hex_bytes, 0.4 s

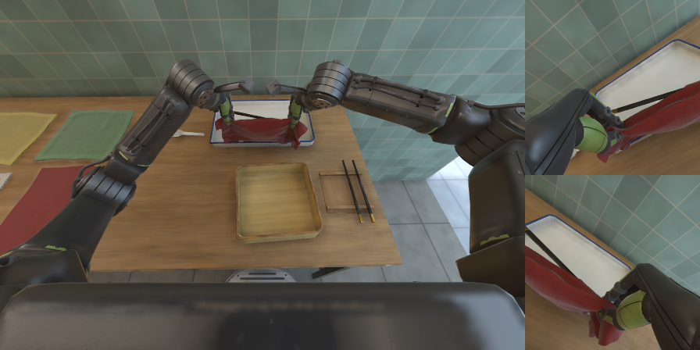R 94 403 456, -8 100 6, -1 -6 100, 1, tips 20 31 126, 25 49 125, 4 45 123, -10 43 56, -22 42 51. L -104 403 461, 9 99 5, 2 5 -100, 0, tips 15 -38 124, 25 -49 125, 4 -48 125, -10 -43 56, -22 -42 51. Base. Head 0 57. Camera 544, 0 84 54, 100 0 0

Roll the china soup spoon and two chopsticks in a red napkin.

8015D27C486280180EFEA800800800800800800800800800800800800800800800800A367C479F7FE7F4FE9800800800800800800800800800800800800800800800800800800800800
